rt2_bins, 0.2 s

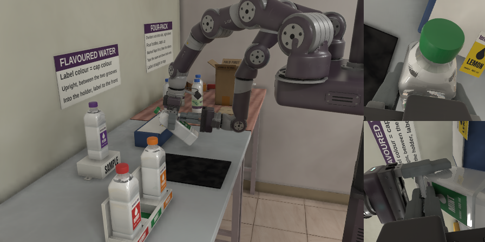R 536 -4 139, 91 41 9, 10 2 -100, 8. L 576 15 109, 14 3 -99, 41 -91 3, 58. Base. Camera -93 1055 544, 49 -81 -32, -86 -51 -2

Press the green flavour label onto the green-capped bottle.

0 122 126 121 128 128 128 229 128 128 128 128 128 128 117 128 128 128
